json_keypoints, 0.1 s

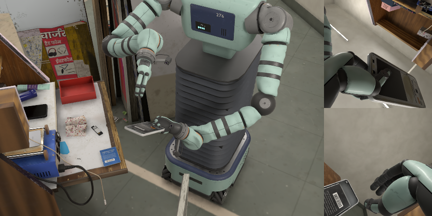R 591 -40 285, 60 9 -79, 72 38 59, 17, tips 13 25 105, 18 54 106, 3 54 105. L 586 8 157, 80 -1 60, 24 92 -31, 0, tips 34 -49 95, 17 -40 104, 4 -25 95. Camera 1336 476 1034, -64 -38 -67, -50 87 -1
{"right": {"points": [519.0, -51.0, 380.6, 578.0, -47.4, 274.6, 604.4, -33.5, 296.2], "thumb": [12.6, 24.6, 104.5], "index": [17.6, 53.9, 105.7], "middle": [3.4, 54.2, 105.2]}, "left": {"points": [490.3, 9.1, 84.6, 588.5, 17.4, 153.8, 583.6, -1.0, 160.1], "thumb": [34.1, -48.6, 95.0], "index": [16.5, -39.7, 104.3], "middle": [4.4, -25.4, 94.9]}}

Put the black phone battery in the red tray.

{"right": {"points": [550.7, -25.9, 388.7, 593.1, -25.9, 274.9, 624.2, -17.3, 292.4], "thumb": [12.6, 24.8, 104.9], "index": [17.6, 54.1, 105.7], "middle": [3.4, 54.3, 105.3]}, "left": {"points": [490.4, 9.1, 84.9, 588.4, 17.3, 154.3, 583.5, -1.1, 160.5], "thumb": [23.0, -76.1, 70.8], "index": [13.3, -7.1, 79.6], "middle": [4.4, -25.2, 94.8]}}
